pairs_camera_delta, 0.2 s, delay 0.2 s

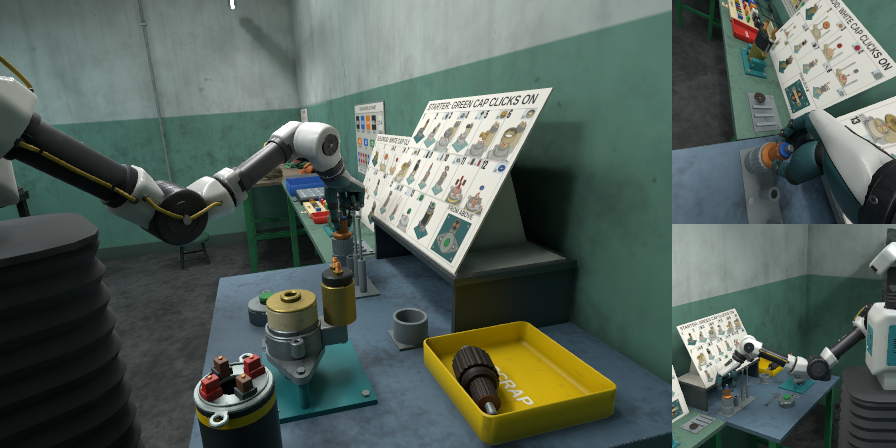R 13 -3 974, 7 97 25, 48 -25 84, 22, tips 15 29 124, 24 66 125, 6 65 125, -10 40 62, -21 39 56. Base. Camera 361, -7 -96 -25

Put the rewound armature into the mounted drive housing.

position x=+0 y=+0 z=+0 grip=-18 thumb thumb_x=+4 thumb_y=+32 thumb_z=-13 index index_x=-2 index_y=-17 index_z=-6 middle middle_x=-1 middle_y=-16 middle_z=-7 ring ring_x=+0 ring_y=+2 ring_z=-5 little little_x=+0 little_y=+2 little_z=-4 | base forward=+0 left=+0 turn_left=+0.0
